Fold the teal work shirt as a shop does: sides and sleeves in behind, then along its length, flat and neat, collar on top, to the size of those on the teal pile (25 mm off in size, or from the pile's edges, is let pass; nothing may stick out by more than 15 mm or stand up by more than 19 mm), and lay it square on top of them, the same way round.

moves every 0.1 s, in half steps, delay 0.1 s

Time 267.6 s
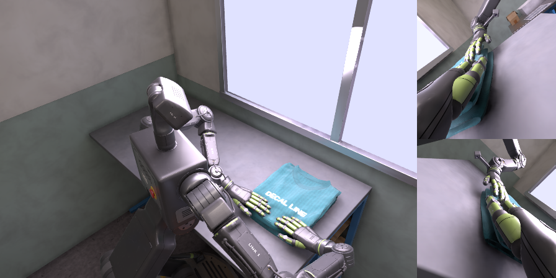C538 R562766425472589535444455570030t556603574i526643597m504653602r482644598l460623585e536711353 L524765462536589473430545555029t556396574i527357597m505347602r482356598l460378586e479701559

R498464500i500501500m500500501r500501500l500500499 L498470500i500499500m500499499
R498460500m500501499r500501499 L498464500i500499499r500499500l500500499e512466503
R498464502i501501499m499501499r500501498l500501499 L498464502r500498499l499498498
R498472504i501502498r500502497 L500472502r500498498
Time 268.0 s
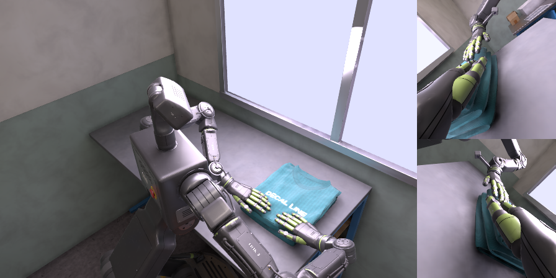C538 R563759425472590535444456570030t556603574i526644597m505652603r482644599l460622585e536708350 L524759462535590473429545555030t556396574i527356597m505347602r482357599l461380587e480696559

R503478508500502500500m500501499r500502497 L505480506500496500500i500501500
R512482515500506500500 L512484515500494500500i500497496l500499499
R519486524500510500500 L520486522500492500500
R525488532500512500500 L529488529500488500500
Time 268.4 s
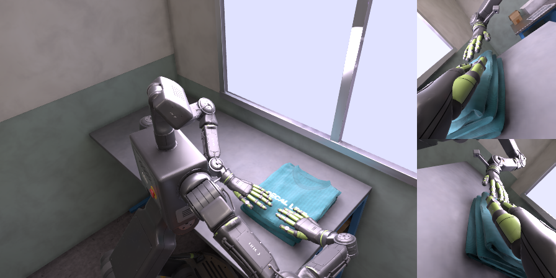C538 R564755427473590535446456571031t556603574i527644596m505653602r483643601l460623585e537706350 L526755464536590474428544553027t556396574i526361602m505347602r482356597l460378585e481692560

R528490533500514500500 L532490533500486500500e500482504
R528492535500514500500 L532492533500486500500
R528494535500512498500e514508521 L531492529500486500500i500501500
R526496534500512498500e514506521 L529496529500486500500i500497496
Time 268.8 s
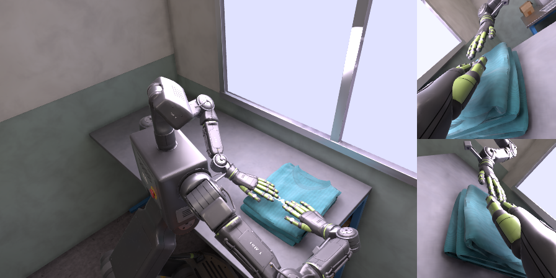C538 R570753434476590538453456576031t556603574i527644596m505653602r483642601l460623585e539709354 L533753470537590477423544546028t556396574i526359600m505347602r482355597l460377585e480688561

R526500534500514500500e512510521 L529500531500488498500
R526502536500514500500 L532502533500488498500
R528504535500514498500 L531504531500486500500
R526506534500512498500 L529506529500486500500i500501500
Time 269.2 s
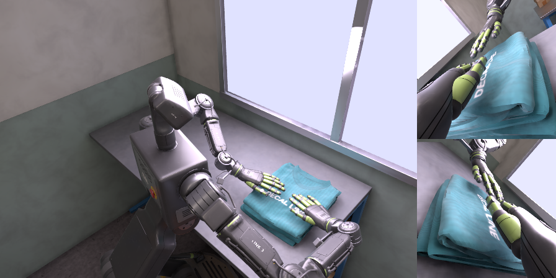C538 R576753441480590539460456580031t556603574i527644596m505653602r483642601l460623585e542711359 L540753476539590480419544539028t556396574i526359601m505347602r482355597l460377585e479688562

R519508526500510500500 L525508524500490500500i501497496
R512508517 L516510516502494500500
R505514510500504498500 L507514507e506504495
R500522504 L500522502e503514494
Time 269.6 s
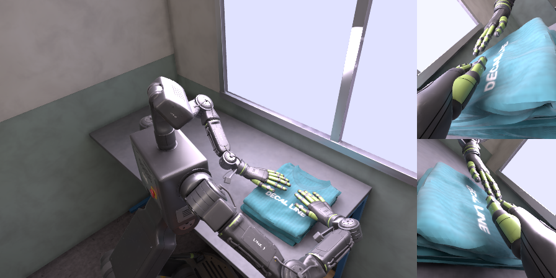C538 R582755447483590540467456583031t556603574i527644596m505653602r483642601l460623585e544714364 L546755482540590484416543532028t556396574i526360602m505347602r482355597l460377585e479689562

R498530500 L498528500e499524494
R496530500 L496530500i500501500e497528494
R498526500 L498528502e497524494
R498520500 L498522500i500497496e500516496
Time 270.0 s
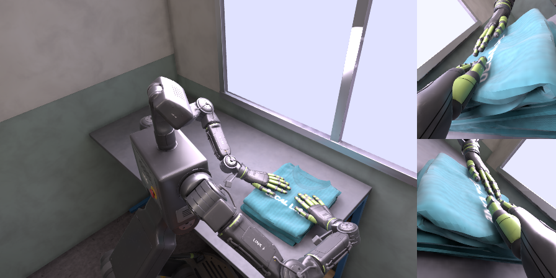C538 R582762448484590541467457584031t556603574i527644596m505653602r483642601l460623585e543716365 L547762483541590485416543532028t556396574i527360601m505347602r482355597l460377585e479693561

R498512502 L496512500i500495494
L496508500i500496494
R498500500 Li500499498
Rr499503495 Li500499497
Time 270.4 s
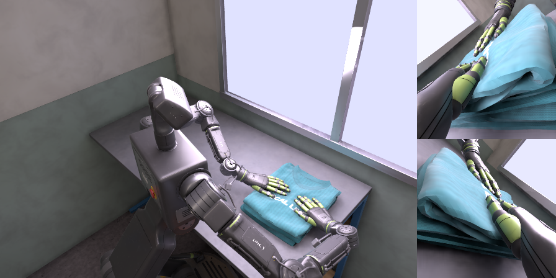C538 R583765448484590541467456584031t556604574i527644596m505654602r483643600l460623585e543718367 L547765483541590485416544532029t556396574i526357598m505346601r482355597l460377585e479696560

Rr499504495 Li501499497
Rm499500500r499504494 Lt500500501i501499496m500501501
Rt499501501i500501498r499504494 Li501499496r501500501
Rr500502496 Li501498493
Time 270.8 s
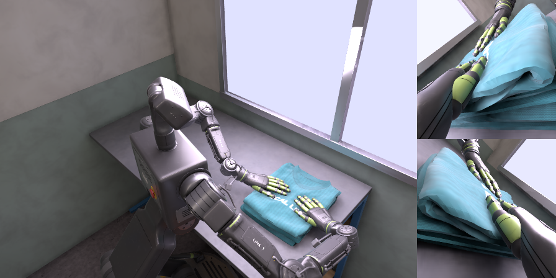C538 R583765448484590541467456584031t556604574i527644596m504654601r482645598l460623585e543718367 L547765483541590484416544532030t556396574i527356597m505346602r482355597l460377585e479696560

Rm500499501r500501498 Li501498495
Ri500501497 Lt501500500i500497497
Ri500501497r500501498 Li499501504r500501501
Ri500501496r500502497 Lt501501500i499502506
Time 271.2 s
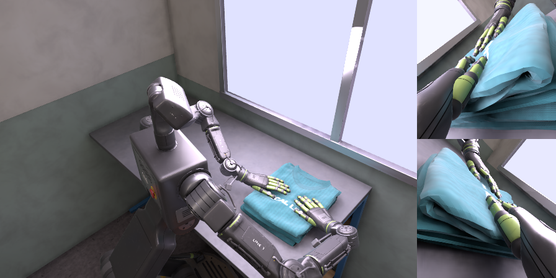C538 R582765448484590541467456584030t555604575i527643597m504653602r482644599l460623585e543718367 L547765483541590485416544532031t556396574i527353591m504346601r483355597l460377585e479696560

Ri500502495r500503496 Lt501501501r500501500
Ri500502494 Lt499500501i500502503m499501502
Rt501500500i500500501r499503495
Ri500498503
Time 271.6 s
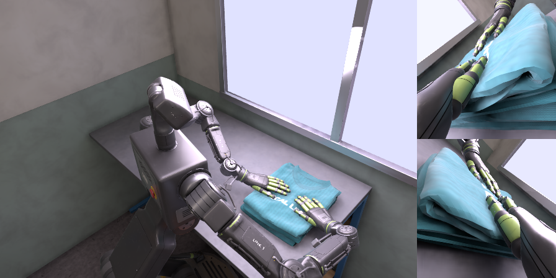C538 R583765448484590541467456584031t555604575i527646592m504653602r483644599l460623585e543718367 L547765483541590485416544532030t556396574i527356596m504346602r483355597l460377585e479696560

Ri500496506r500502495 Lt501501500i500501501
Rt501499500i500499502 Lm500501500r500501501
Rt501500500i500500501r500502497 Lt500500501
Rt500501500r500500501 Li500501501m500501501
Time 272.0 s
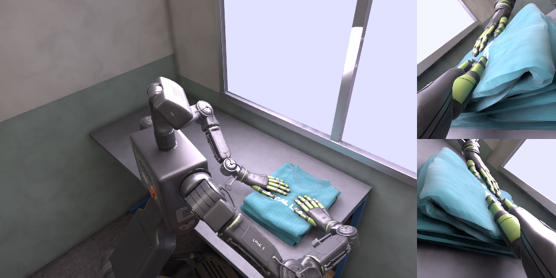C538 R583765448484590541467456584030t556604574i527644596m504653602r482646595l460623585e543718367 L547765483541590485416544532030t556396574i527356596m504347602r483355597l460377585e479696560

Rr500498503
Ri500499501 Lm501501501r500500501
Lm501501501
Lt499500500i500501501
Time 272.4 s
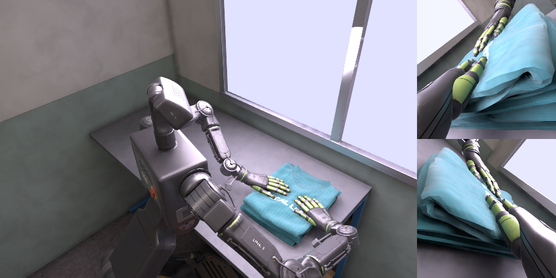C538 R582765448484590541467456584030t556604574i527644596m504653602r482645597l460623585e543718367 L547765482541590485416544532030t556396575i527356597m504347602r482355597l460377585e479696560

Rt500500501
Lr500501501
Rm501499501
Rt498501500
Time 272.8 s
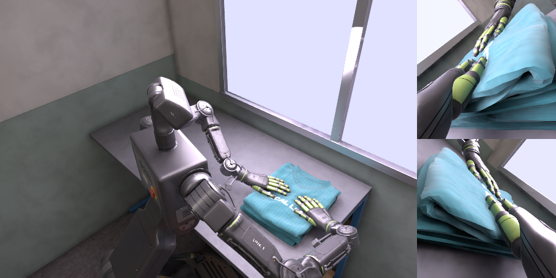C538 R583765448484590541467456584030t556604575i527643597m505653602r482645597l460623585e543718367 L547765483541590485416544532030t555396574i527356597m504346602r482355598l460377585e479696560

Rt497501500
Rt501500500
R498492500m500500501 L496496500
R498486500 L496488500i500501502
R498476500t499500500 L498478500
R498466502t499500500m500501498 L498468500t501500500i500501501
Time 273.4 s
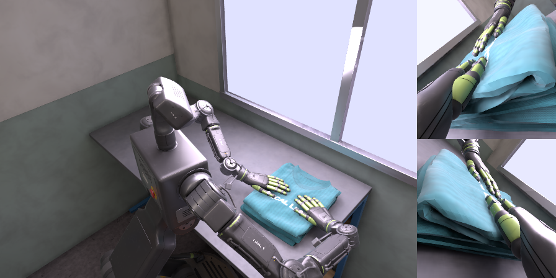C538 R583764448484590540467457584030t556604574i527643597m505653602r482645597l460623585e543717366 L547763483541590485416543532029t555396575i527357597m505347602r482355598l460377585e479695561

R498458502 L498458500i500499498r500500499
R498454500 L498454500i500499498m500499499e505464506
R496454498m500501498 L496456502i500499499r500499499e503464506
R496458498m500502497 L494460505e502464504
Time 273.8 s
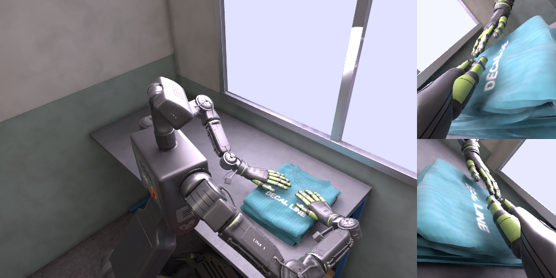C538 R583755448484590540467457584029t555604574i527643597m505652604r482645597l460623585e544714364 L547755483541590485416543532030t556396575i527356597m505347602r483356597l460377585e479689562

R495460494 L493462507500502498500
R493460491 L489462511500506498500
R492460485502502500500 L486464516502510498500
R490460483502502498500 L482464518504512498500
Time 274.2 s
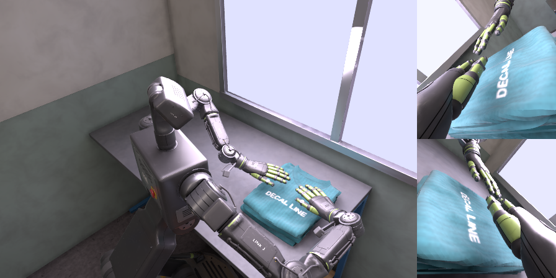C538 R582746446485590541467457584028t555604574i527643597m505651605r482645597l460623585e544711361 L545747484541590484417544535030t556396575i527356597m505346602r482355597l460377585e478682564

R490464477502502498500 L478466522504514498500
R487464473502502498500e491468467 L475466527504516498500
R485466471502502498500 L471470531504518498500
R485468467502504498500 L467472533504520496500
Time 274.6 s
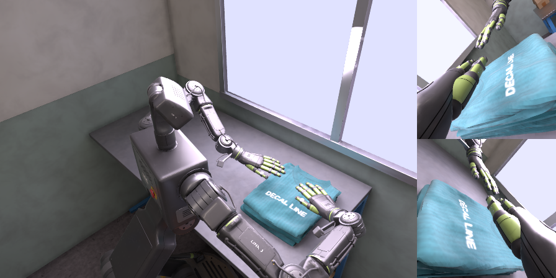C538 R580739441487590542468456584028t555604574i527643597m505651605r482645597l460623585e542705354 L541740490541589482423544545030t556396575i527356597m505346602r482355597l460377585e470674569

R484468463502504498500 L466472538503522494500
R484470459502504496500 L464474540503524494500
R482472458502504496500 L460478544503526494500
R479474456502504496500 L459480546503526494500
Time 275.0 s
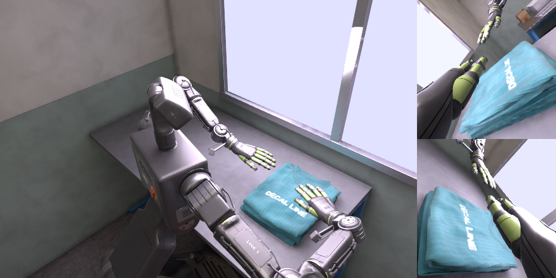C538 R577732432491589544470456584028t555604574i527643597m505651605r482645597l460623585e537696345 L533734498542588478434546559030t556396574i527356597m505346602r482355597l460377585e455670575

R482478458502504498500 L460482544503524494500
R484482463502502498500 L466486538503522494500
R487486471502502498500 L473490529502518496500
R490490479502502498500 L478496522502514498500
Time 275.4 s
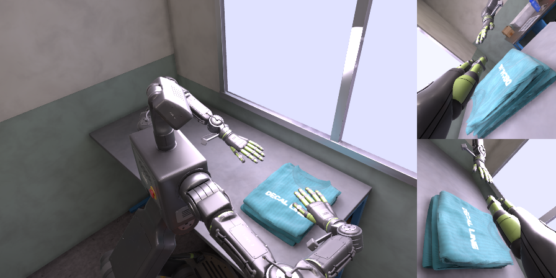C538 R574728424493589545471455584028t555604574i527643597m505651605r482645597l460623585e532679338 L526731506542587474447547571030t556396575i527356597m505346602r482355597l460377585e439670578

R493494487 L487498513500508498500
hold
L498498500
hold
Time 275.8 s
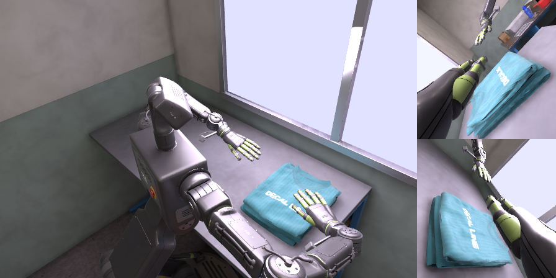C538 R573727421495589546471454584028t555604574i527643597m505651605r482645597l460623585e531669338 L523731509542586472452547574030t556396575i527356597m505346602r482355597l460377585e435671578

hold
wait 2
L500500500
hold
hold
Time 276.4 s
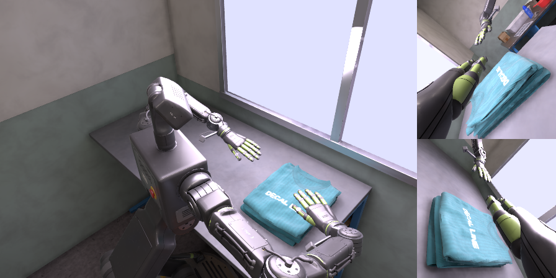C538 R573727421495589546471454584028t555604574i527643597m505651605r482645597l460623585e531669338 L524731509542586472452547574030t556396575i527356597m505346602r482355597l460377585e435671578

R501498506498502500500 L502498498500496502500
R503498512498506500500 L507498493500488502500
R508500517498508500500 L513498489500482502500
R510500523498510500500 L516500484500476504500
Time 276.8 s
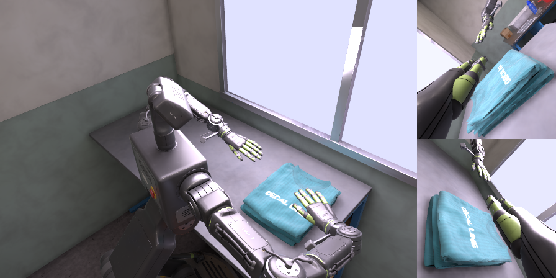C538 R574727423496589545474455586028t555604574i527643597m505651605r482645597l460623585e531670338 L525731508542587474447547571030t556396575i527356597m505346602r482355597l460377585e436670578

R513500527498512502500 L522502482501470506500
R517500530496514502500 L526502479499464506500e563464488
R519502532496516500500 L526502479499464506500e569472483
R517504532498516500500 L526502479498466504500e565488483
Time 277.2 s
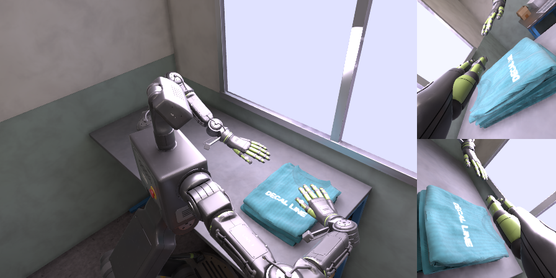C538 R577728429498590543483457589028t555604574i527643597m505651605r482645597l460623585e532679338 L531732504543589483430545556030t556396575i527356597m505346602r482355597l460377585e447664577

R515504531498514502500 L524506481498466504500e563502484
R515506531498512502500 L522506482498468504500e560512482
R515508531498512500500 L522506484498470504500e558516480
R513508529498512502500 L523508486498470504500
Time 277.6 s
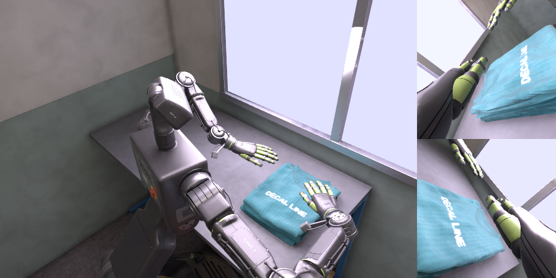C538 R582730436501591541493459591028t555604574i527643597m505651605r482645597l460623585e533688341 L536733500542590492416542535030t556396575i527356597m505346602r482355597l460377585e461664573

R513508527498512502500 L521508486498472502500
R513510525498512500500 L519510486496474502500
R510512523498510500500 L519510488496476502500
R510512523498510502500 L517510490498476502500
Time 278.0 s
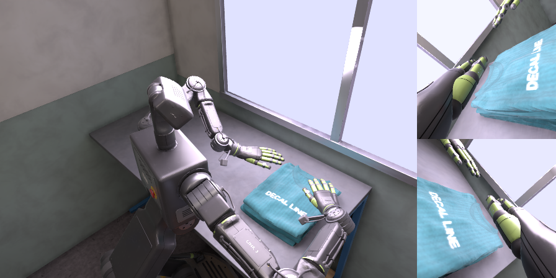C538 R585733441504592539502460592028t555604574i527643597m505651605r482645597l460623585e536694344 L542736497540592499410540516030t556396575i527356597m505346602r482355597l460377585e473668567

R512514523498510502500 L517512490498478502500
R510514521498508500500 L517512490498480500500e539518472
R510516521500508500500 L515512492498482500500e535514472
R510516519500508500500 L514512495498484500500
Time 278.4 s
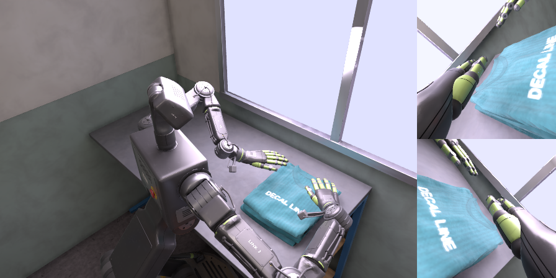C538 R588737446505592538509462592028t555604574i527643597m505651605r482645597l460623585e538698348 L546739495539592503408539500030t556396575i527356597m505346602r482355597l460377585e482672562

R508516519498506500500 L514514497498486500500
R508516517498506500500 L514514499498486500500
R510518517 L512516499498488500500
R510518515500504500500 L510516499498490500500
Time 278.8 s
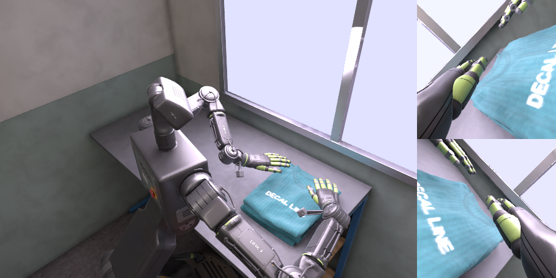C538 R591741450506593537514463592028t555604574i527643597m505651605r482645597l460623585e540702351 L549742494537593506408538489030t556396575i527356597m505346602r482355597l460377585e487676557

R507520513500504500500 L508516499498492500500
R507520513 L508514501498494500500
R505518514500502500500 L506516503500496500500
R505520512 L507518505e507508491
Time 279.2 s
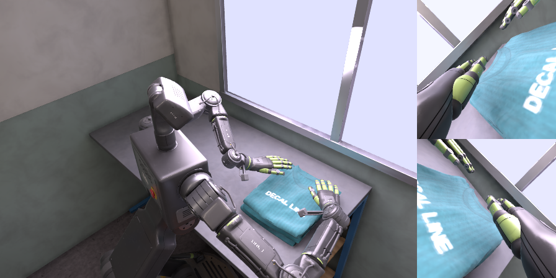C538 R593746453506593537516463592028t555604574i527643597m505651605r482645597l460623585e541706355 L552746494536593507409537483030t556396574i527356597m505346602r482355597l460377585e489680555

R507524509 L505522508500498500500
R507528507 L505524510
R505532510 L505530510
R505536508 L505534510
